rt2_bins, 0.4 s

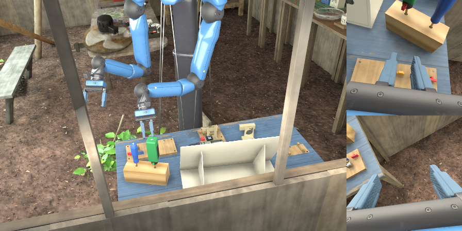R 483 -302 1005, 68 14 -72, 20 -98 0, 94. L 565 41 940, 64 38 -67, 51 -86 0, 29. Base. Camera 1604 648 1854, -75 -34 -56, -37 93 -7

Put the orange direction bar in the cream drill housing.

0 128 128 128 128 128 128 0 128 128 123 128 128 128 176 128 128 128
